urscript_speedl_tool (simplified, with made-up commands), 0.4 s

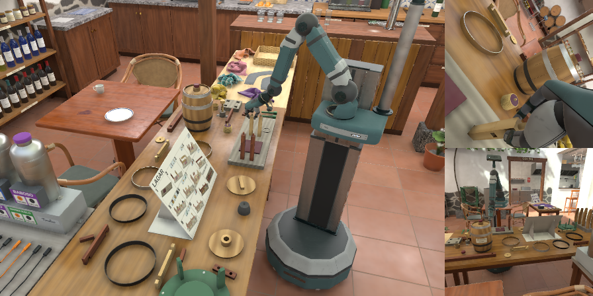R 169 907 1601, 7 96 26, -97 0 25, 7, tips 15 31 124, 16 60 125, 7 45 62. Base. Camera 1049, 0 57 82, 100 0 0

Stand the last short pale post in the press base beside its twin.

speedl(in_tool([0.001, 0.000, 0.002, 0.00, 0.00, 0.00]), a=5)
rq_move(226)
set_thumb([-0.004, -0.052, 0.014])
set_index([-0.008, 0.049, 0.015])
set_middle([0.000, 0.000, 0.000])
set_base([0.000, 0.000, 0.000])
